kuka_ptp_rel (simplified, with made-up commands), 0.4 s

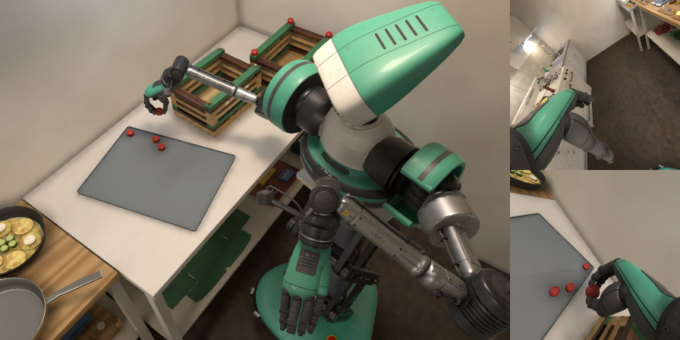R joints -23 32 69 97 38 -76 -1, 186 -725 151, 0 -1 -100, 63 -77 1, 18, tips 15 30 124, 24 62 125, 6 64 125, -10 42 56, -22 42 51. L joints 107 53 -71 121 75 -115 87, 409 198 450, 0 1 -100, -87 -50 0, 96, tips 15 12 123, 21 -106 124, 4 -106 125, -13 -107 122, -28 -104 102. Torso joints 388. Base. Camera 674 420 1244, -40 -49 -77, -76 65 -3

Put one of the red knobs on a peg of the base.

R: PTP_REL {A1 -4.82, A2 -9.84, A3 11.17, A4 20.00, A5 -3.33, A6 -12.84, A7 9.99}
R: GRIP(3.4)
R: SET_thumb({thumb_x -0.7, thumb_y 0.9, thumb_z -0.3})
R: SET_index({index_x -0.8, index_y -1.3, index_z -0.3})
R: SET_middle({middle_x -0.2, middle_y -1.1, middle_z -1.1})
